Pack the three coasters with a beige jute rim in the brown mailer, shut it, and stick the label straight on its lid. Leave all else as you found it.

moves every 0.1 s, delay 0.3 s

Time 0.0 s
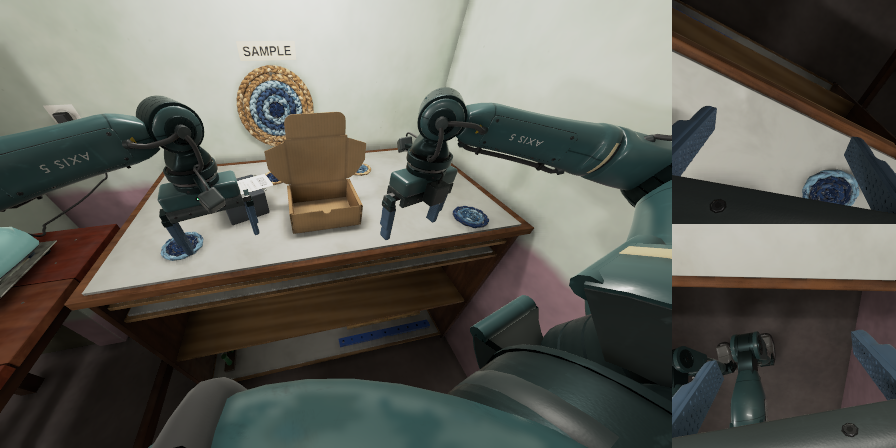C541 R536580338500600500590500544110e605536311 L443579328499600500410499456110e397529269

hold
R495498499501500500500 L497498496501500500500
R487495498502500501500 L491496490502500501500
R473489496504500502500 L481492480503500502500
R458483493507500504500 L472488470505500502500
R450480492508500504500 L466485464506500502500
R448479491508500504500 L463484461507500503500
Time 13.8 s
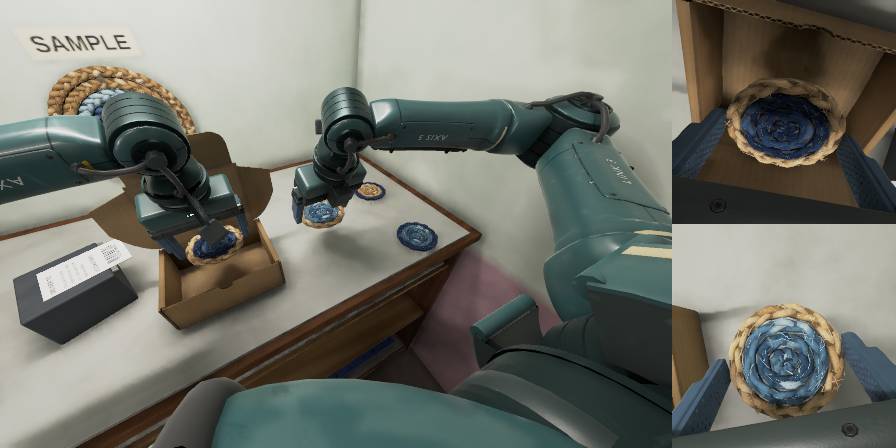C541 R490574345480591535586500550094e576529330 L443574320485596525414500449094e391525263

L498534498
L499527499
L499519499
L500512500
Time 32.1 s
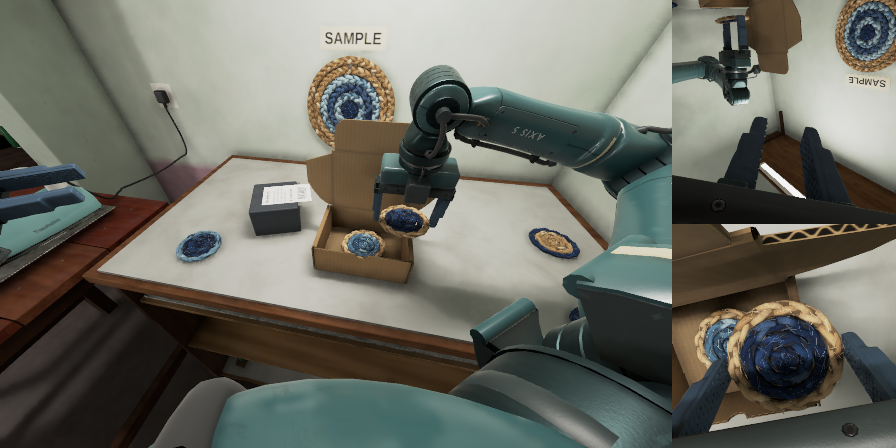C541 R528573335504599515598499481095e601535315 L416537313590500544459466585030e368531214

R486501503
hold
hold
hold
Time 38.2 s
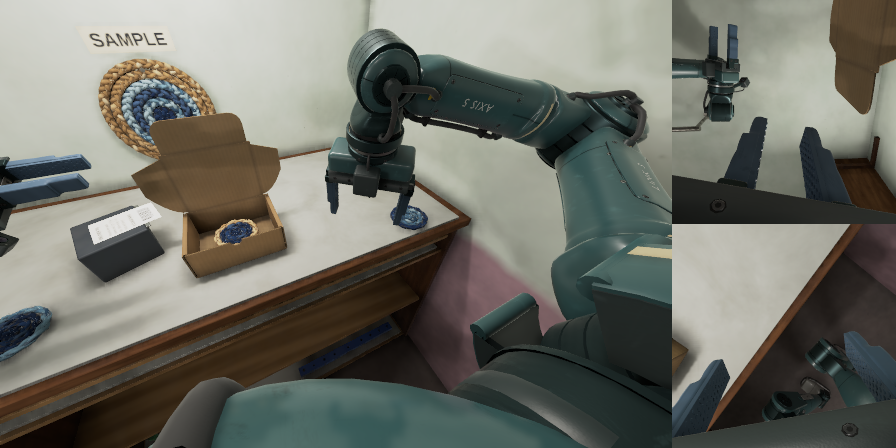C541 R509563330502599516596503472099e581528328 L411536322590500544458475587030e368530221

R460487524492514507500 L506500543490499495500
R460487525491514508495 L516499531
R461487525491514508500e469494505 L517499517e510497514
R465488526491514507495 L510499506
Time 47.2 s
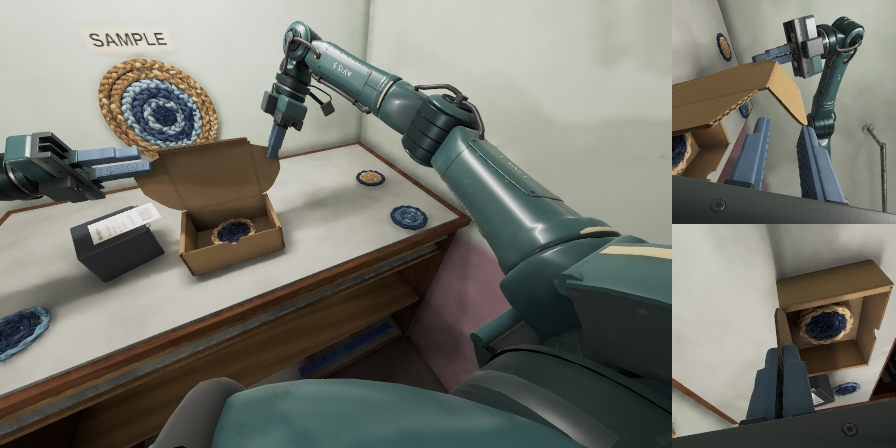C541 R461558374459589480544500410002e536530335 L414542340591504541522412459029e375543244

L496503501506509517500
L496502501506508517500
L496502501506508517500
L495503501506508517500
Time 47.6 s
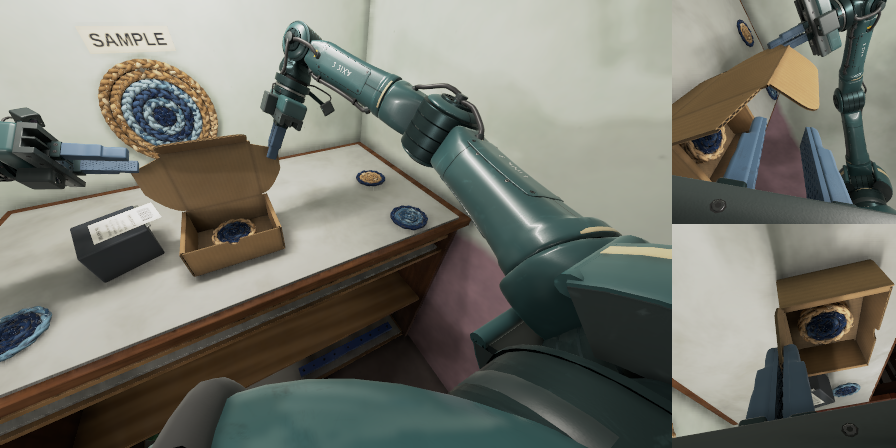C541 R461558374460589480544500410002e535530335 L411543340592523532537423448030e378538249

L495502501506508517500
L495502501506508517500
L494502501506508517500
L494502502506508517500
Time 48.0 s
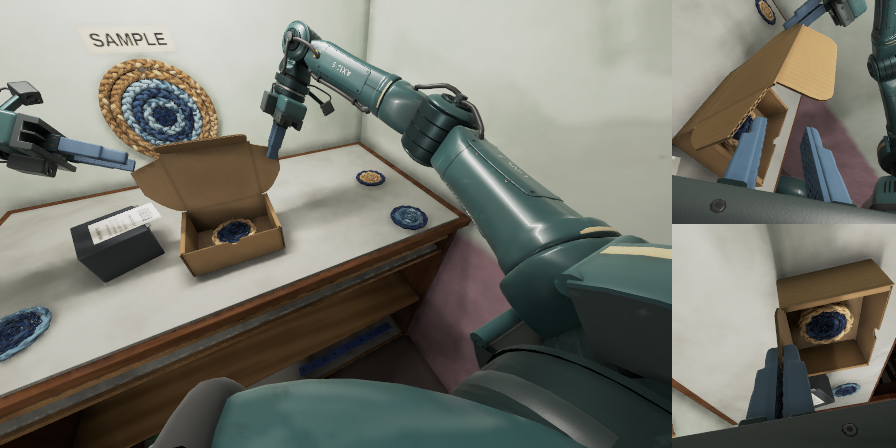C541 R461558374460589480544500410002e535530335 L409544340587542524547438437030e383532256

L494502502506508517500
L494502502507508517500
L494502502507508517500
L493502502506508517500
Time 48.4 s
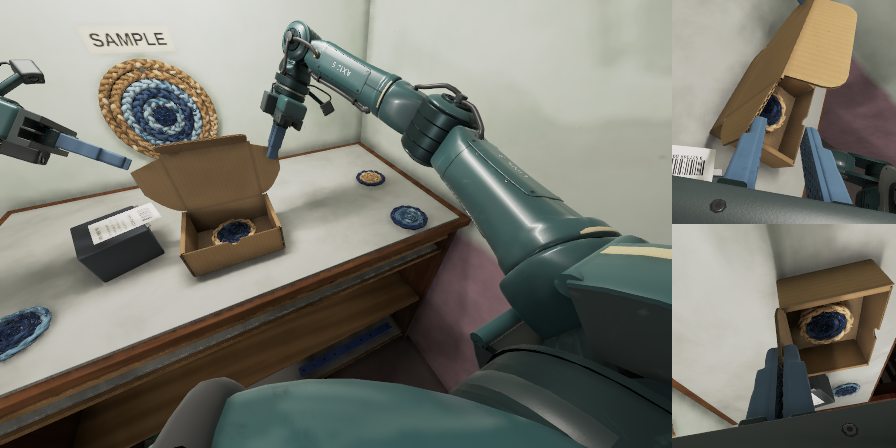C541 R461558374460589480544500410002e535530335 L407545341579559519552454428030e388526260

L493501502506508517500
L493501502506508517500e505485499
L493500502506508517500
L493500502506507516500
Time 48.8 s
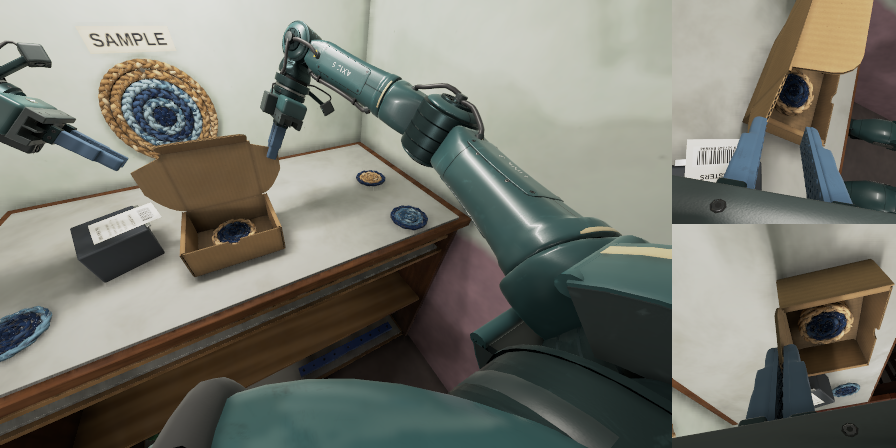C541 R461558374460589480544500410002e535530335 L405546342564574518551475418030e392521262

L495501502505506512500
L496500501503504508500
hold
hold
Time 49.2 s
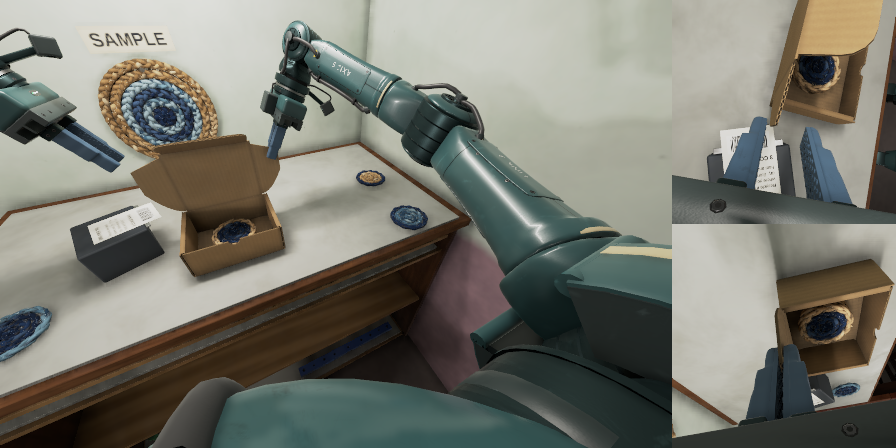C541 R461558374460589480544500410002e535530335 L401546343545587519545496411030e393516262

hold
L502503502500500500497
L504506503
L508511505501501500500
L511515507501501500497
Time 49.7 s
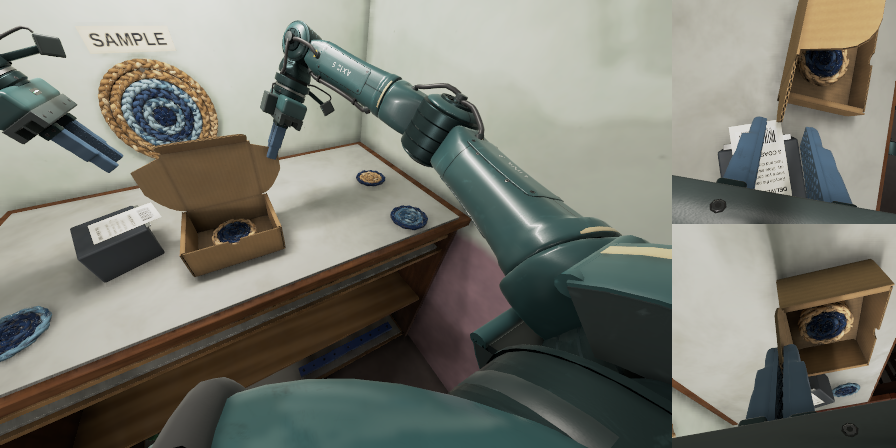C541 R461558374460589480544500410002e535530335 L401546343541589519543500410030e393515261

L511518506
L510517505500500500497
L506512503
L504508502500500500497
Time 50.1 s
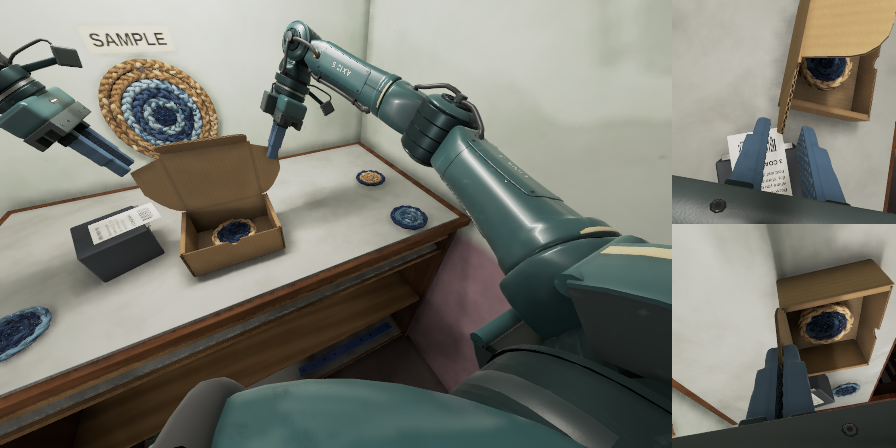C541 R461558374460589480544500410002e535530335 L404550345541589519542500409024e393516262

hold
hold
hold
L500500500500500500497
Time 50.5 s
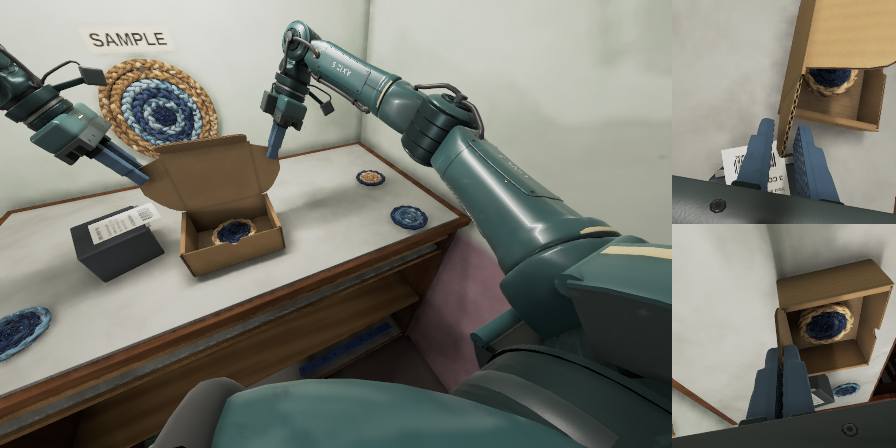C541 R461558374460589480544500410002e535530335 L407556347541589519542500409018e393518262

hold
L500500500500500500497
hold
L500500500500500500497
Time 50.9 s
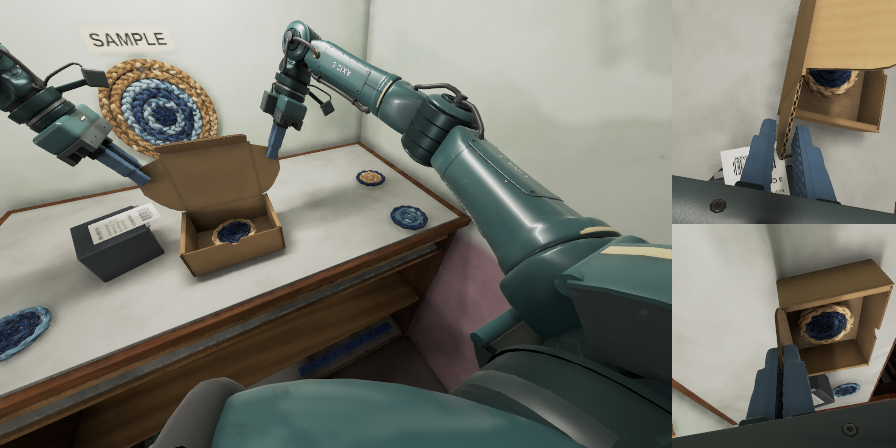C541 R461558374460589480544500410002e535530335 L407556347541589519542500409015e393519262

hold
L500500500500500500497
hold
L500500500500500500497
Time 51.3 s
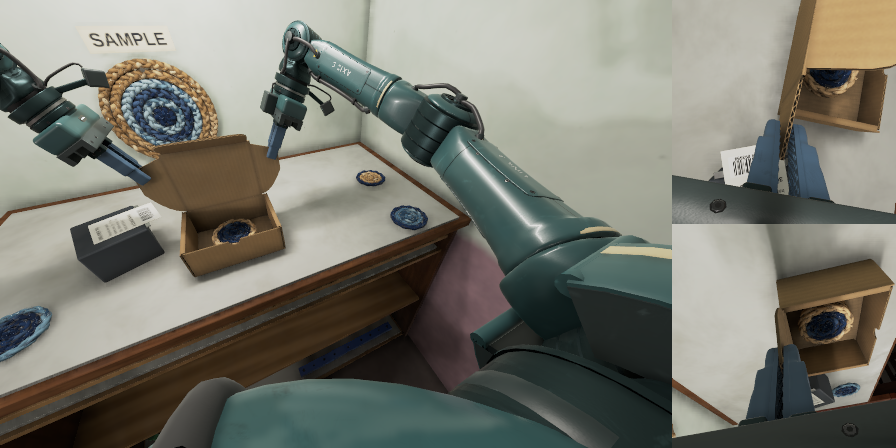C541 R461558374460589480544500410002e535530335 L407556347541589519542500409009e393519262

hold
R500500499500501500500 L500500499500499500500
R500499499500504500500 L501499498500496500507
R500499497500509501500 L502499497500490500500
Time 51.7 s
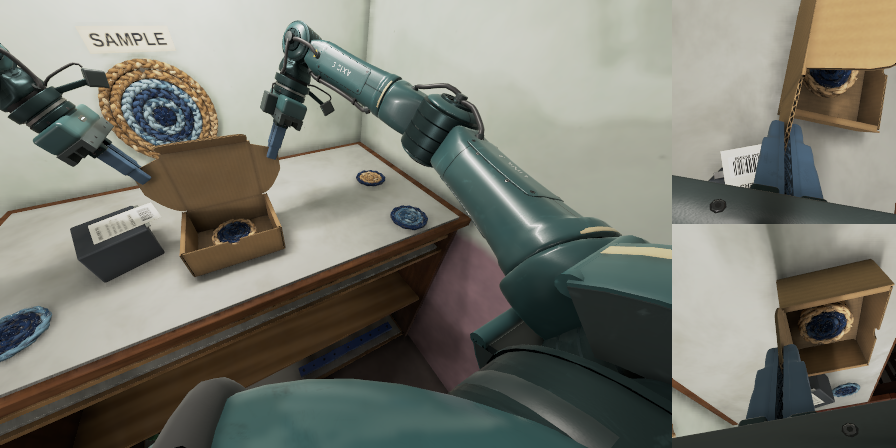C541 R461558374460589480544500410002e535530335 L407556347541589519542500409002e393519262

R500500496500514501500 L503499496500485500500
R500500495499517500500e521499501 L504500495500482499500
R500499494499519500500 L505500495500480499500
R500499494500519500500 L506499495500480499500
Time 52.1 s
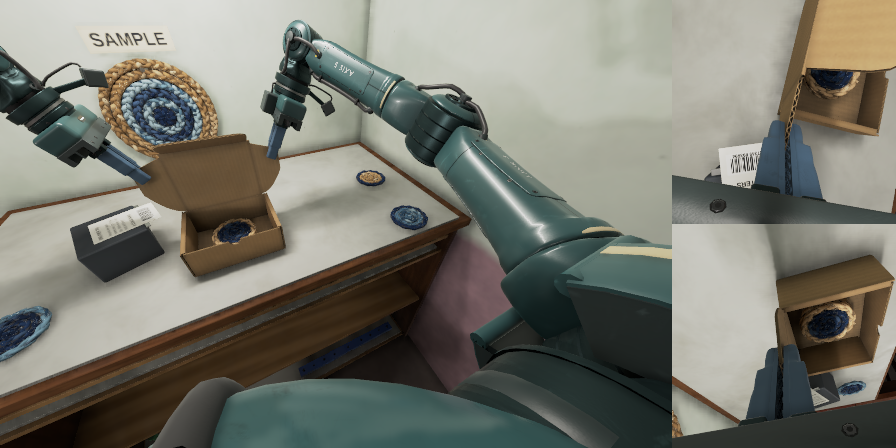C541 R461558373458589483538500408002e538531336 L407556346540589522548501412002e391518260

R500500493500519501500 L506499496500480499500e494487483
R499500494500519501500 L506500496500480499500e497485486
R499500493500520500500 L507499497500480499500
R498500494500519500500 L507499497500480499500
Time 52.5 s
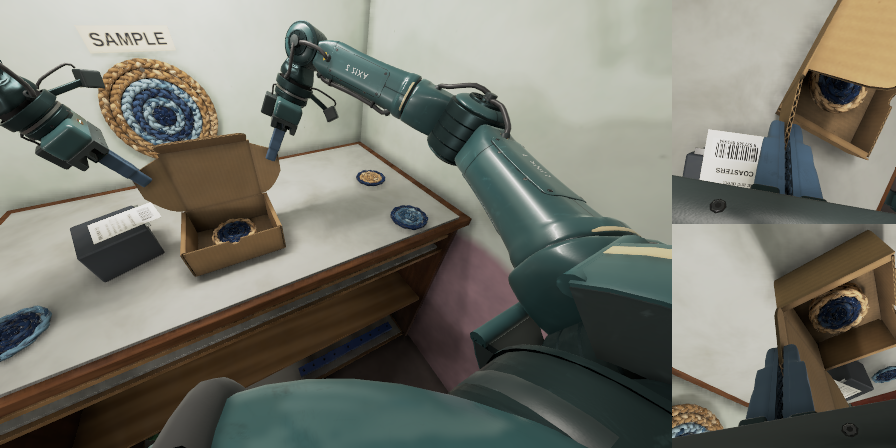C541 R462558371455589494513500401002e547530336 L408556344532589532570501429002e385514252

R498501493499519500500 L507499497500480500500
R498500494500519500500 L507499498501480500500
R497500493500519500500 L508499498501480499500
R497501494501519501500 L508499498501480499500
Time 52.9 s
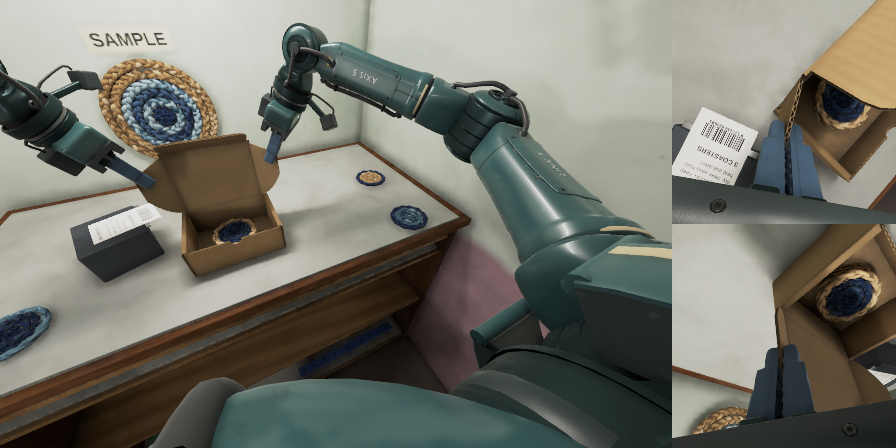C541 R462558369455589507485500401002e552529336 L411556342522589540588500452002e385508247

R497501494501519501500 L508500498502481500500
R497501493501519501500 L509500498503481500500
R496501493501519501500 L509500498503481500500
R496502493502518501500 L509500499504481500500e513486501
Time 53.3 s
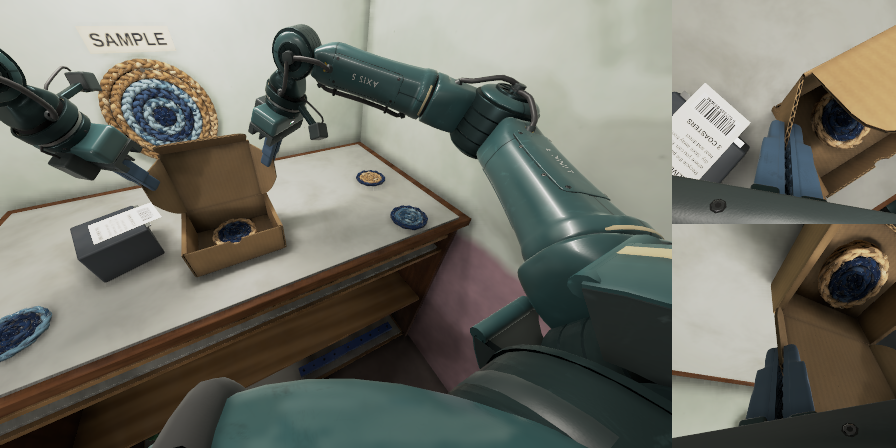C541 R461558366458589519459500409002e554527335 L413556341509589545598501479002e387502244

R497502493503518502500 L510501498506481500500e511490502
R497503492503518503500 L510502498507482500500e507494503
R497503492504518504500 L510502498508482500500e509493503
R497503492505518504500 L509503497510483501500e509494504
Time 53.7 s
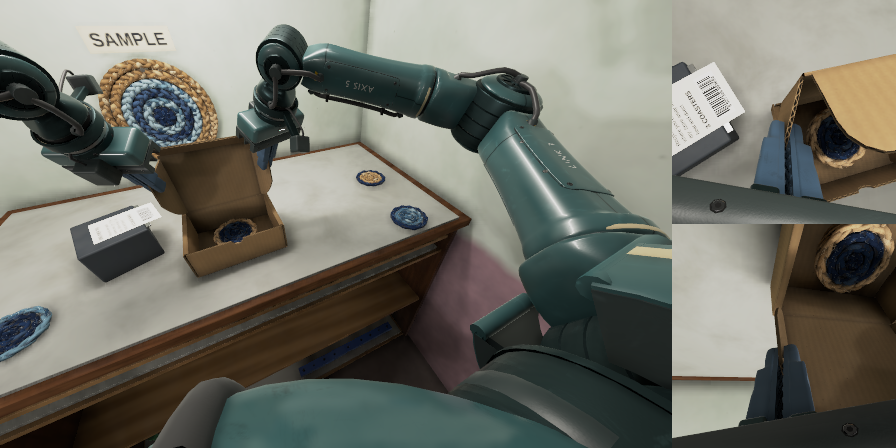C541 R460558364463588530438501422002e552524335 L416557340496587549600502504002e393495244

R497504491506517505500 L510504496512484501500e506497504
R498505491507516506500 L509506494514486502500e507497505
R499507491508515507500 L509509494515488503500e503503507
R500508491510513508500 L508511492516492504500e499508509
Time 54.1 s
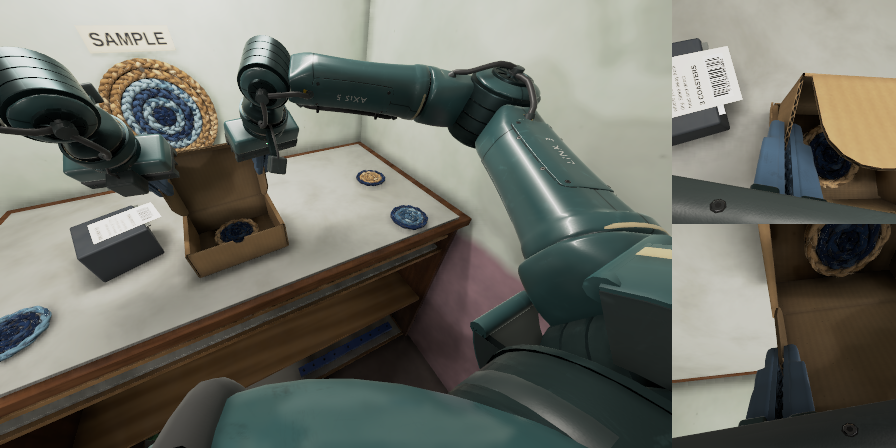C541 R459559360469583547418501443002e550522335 L420558338479581555594501534002e396492246

R500509491512510508500 L507514491517496505507
R502511491513506508500 L506516490517499506500
R504513491515503508500 L505518490516501507500
R504514492516501508500 L504519491516502508500
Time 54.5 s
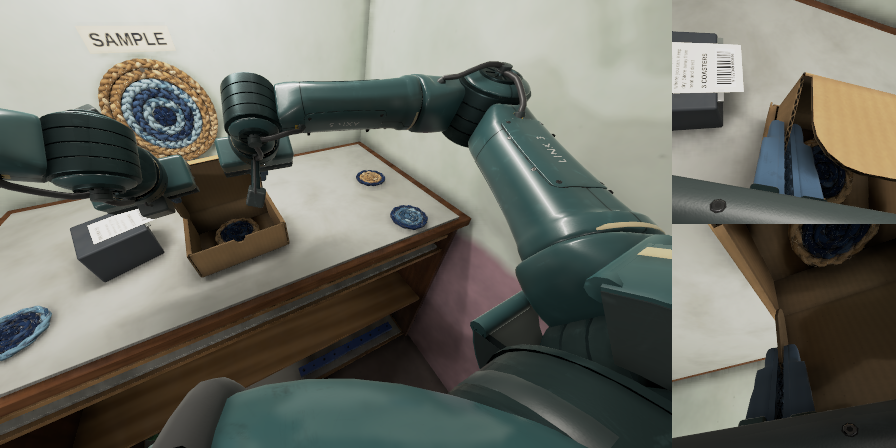C541 R459561356473573563407498463003e547522335 L423560336464565567586497550003e398492248

R504514493517500507500 L503519493516503509500e506519523
R504515494517499506500 L502517495513503508500e508518521
R504515495516498505500e493510501 L502513496509502505500e506515516
R503513494514498504500e487496499 L501508498505501503500
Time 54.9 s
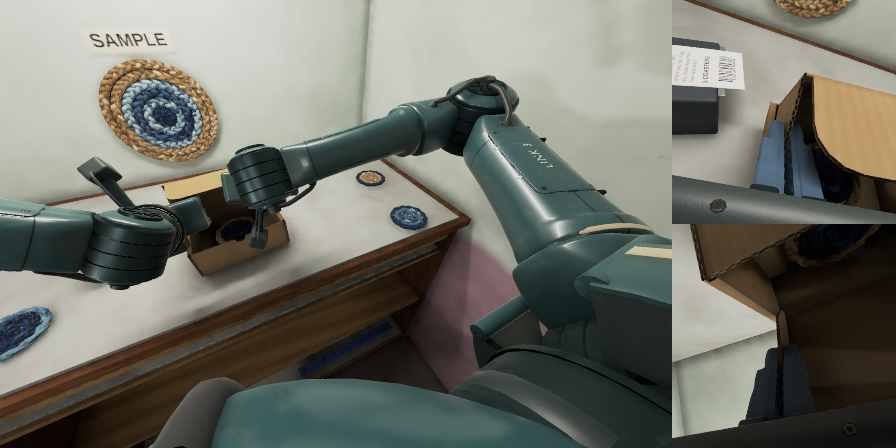C541 R459565352469556577406494467003e546526336 L425565332458544579587494550003e399497255

R501510496510498502500e481476495 L500503499502501501500
R501505499506499501500e482470493
R501502501503500500500e489482495
hold
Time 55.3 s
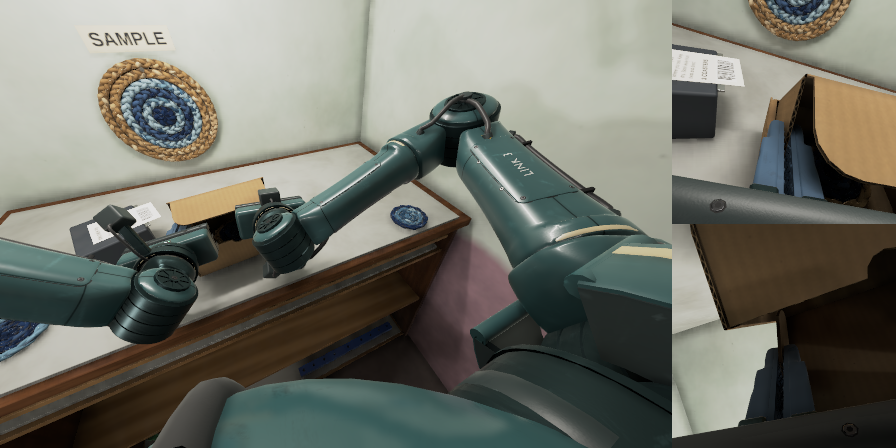C541 R461571349462530588408493462003e543529336 L425571329456524586588495546003e402503262

hold
hold
L501500500500501499515
hold
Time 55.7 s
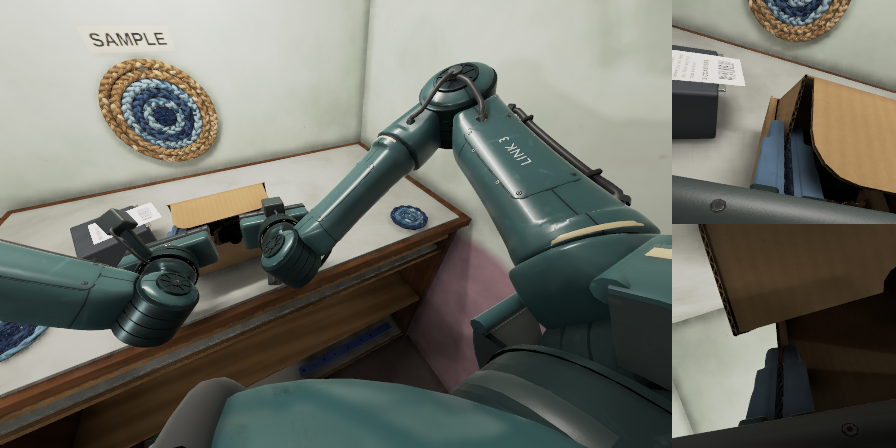C541 R462572348460524589408494461002e538522334 L425571330456524587589495546003e402503262

hold
hold
L501500497
L503499492498500499500
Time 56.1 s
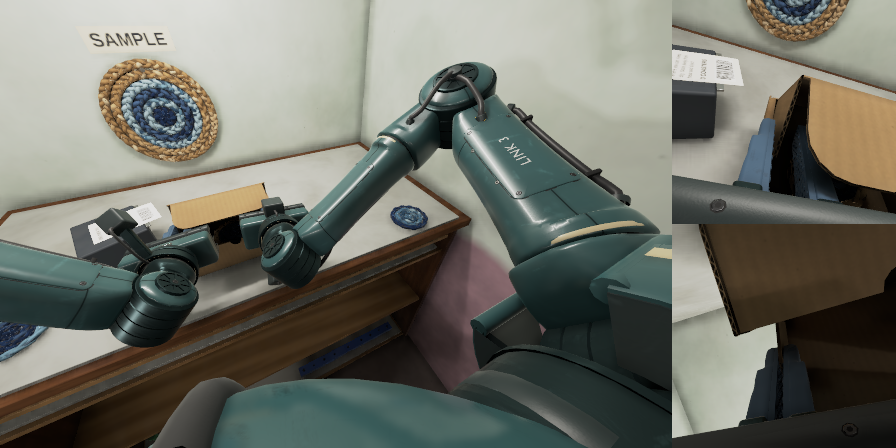C541 R462572348461524589408494461002e538522334 L426571330457524587589495545018e402503262

L506498487495500498500
L509497483493500496500
L509498481491500495500
L507499482490500495500e496487486
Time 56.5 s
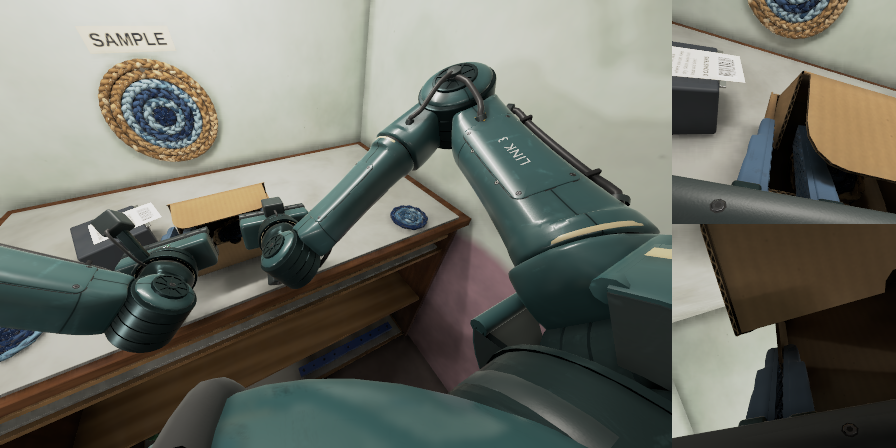C541 R462572349461524589408494461002e538522334 L427571327457526587589495545018e401503261

L499501485489500495500e493488482
L489502487489500495500e485490475
L479501488489500495500e473498466
L472498489488500494500e462508457
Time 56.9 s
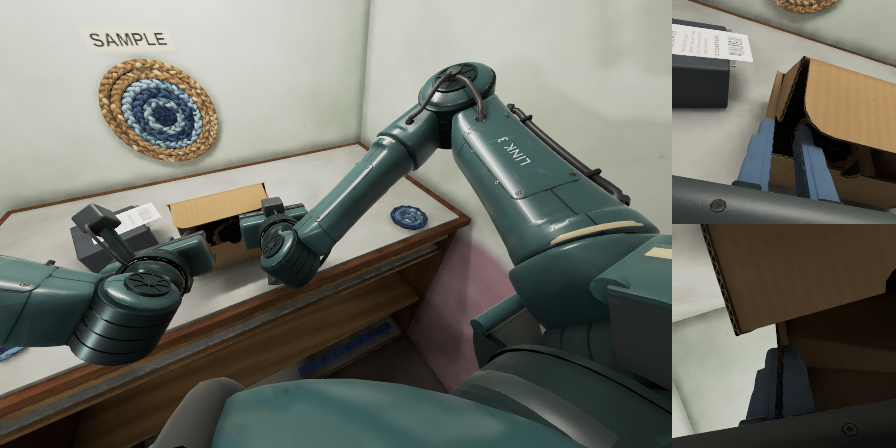C541 R462572349461524589408494461002e538522334 L430570321459538583589495546018e400499257

L476491492489504495482e462513453
L489482497491510497500e472510457
L502475501493515499500e484503464
L506473503494516500500
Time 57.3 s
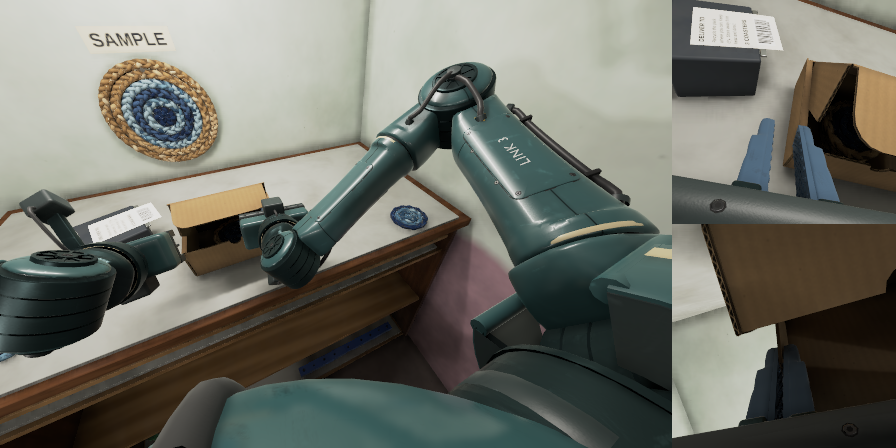C541 R462573349461524589408494461002e538522334 L421570315464557574588495546018e389498243

L508472503494517500500
L511472505494517500500
L520476509495515500500
L532483515496511500500e516484516
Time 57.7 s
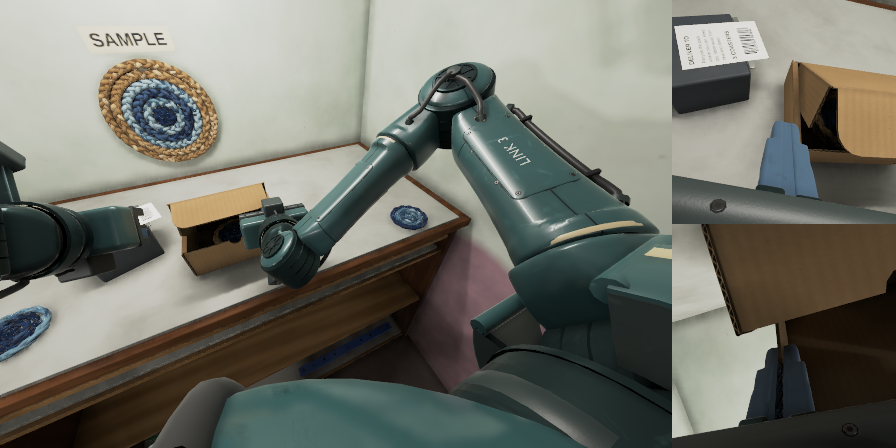C541 R462573349461524589408494461002e538522334 L421561315478564574595498531000e381500227

L542490519497507500500e524481531
L546496522e530482539
L540504519e528488537
L530512514e522495530
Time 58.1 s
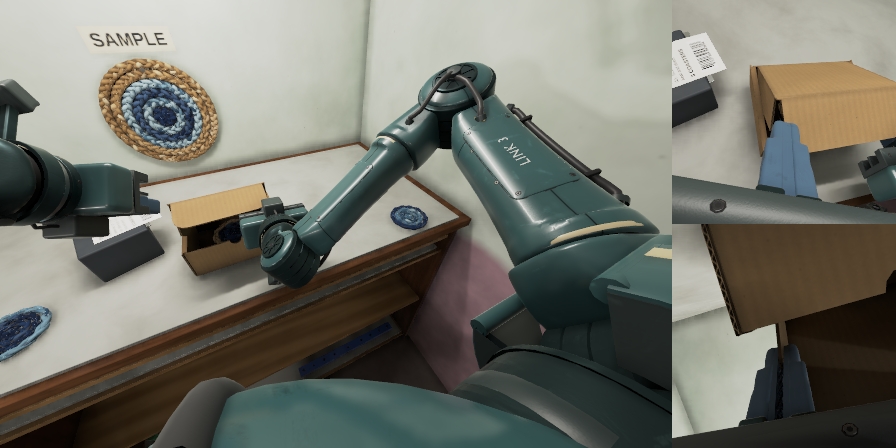C541 R462572349461524589408494461002e538522334 L431551319494570571600499509000e384495225

L517514508
L507513504
L502508501
hold
